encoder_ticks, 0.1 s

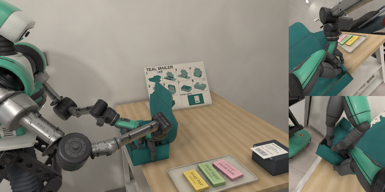R joints 45 30 -41 70 77 -81 -72, 512 -162 28, 0 -8 -100, -3 100 -8, 8, tips 14 39 123, 20 62 125, 4 62 125, -12 61 122, -27 59 109. L joints 30 2 -58 98 -8 -71 50, 454 -146 88, 20 -16 -97, -94 26 -24, 3, tips 15 -38 125, 21 -55 125, 4 -56 125, -12 -56 122, -28 -59 109. Torso joints 317. Base. Camera 271 -985 624, 25 91 -35, 96 -28 -5
2562,2390,1586,2848,2924,1123,1228,8,14,39,123,20,62,125,4,62,125,-12,61,122,-27,59,109,2389,2071,1385,3165,1951,1244,2612,3,15,-38,125,21,-55,125,4,-56,125,-12,-56,122,-28,-59,109,317,0,0,2048

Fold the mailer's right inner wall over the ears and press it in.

2565,2389,1586,2842,2925,1122,1225,11,14,37,123,20,64,125,4,64,125,-12,63,121,-27,61,109,2390,2068,1384,3140,1956,1249,2611,8,15,-37,125,22,-65,128,4,-56,125,-12,-57,122,-28,-59,109,317,0,0,2048
